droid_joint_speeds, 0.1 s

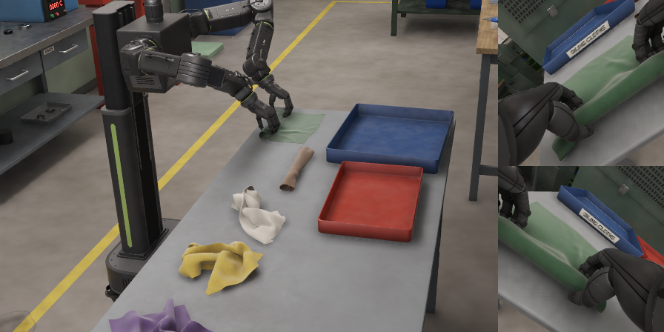R joints 98 34 -120 123 38 -65 111, 477 -69 836, 2 12 -99, 100 -1 2, 27, tips 12 20 105, 18 60 106, 3 59 105, -11 56 102, -24 56 92. L joints 102 34 -125 122 38 -60 112, 480 77 836, 2 -12 -99, -100 1 -2, 27, tips 13 -21 105, 18 -60 105, 3 -61 106, -11 -57 103, -23 -56 92. Torso joints 656. Base. Camera 1132 -2222 1757, -29 86 -43, 95 30 -5

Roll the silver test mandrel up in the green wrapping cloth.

[0.01, 0.00, 0.01, 0.01, 0.01, -0.01, -0.01, 0.70, -0.002, -0.012, 0.003, 0.001, 0.012, 0.000, 0.000, 0.000, 0.000, 0.000, 0.000, 0.000, -0.001, 0.011, 0.000, 0.00, 0.00, 0.01, 0.00, 0.00, 0.00, -0.01, 0.69, 0.000, 0.017, 0.000, 0.000, 0.000, 0.000, 0.000, 0.000, 0.000, 0.000, 0.000, 0.000, -0.001, -0.010, 0.000, 0.000, 0.000, 0.000, 0.00]
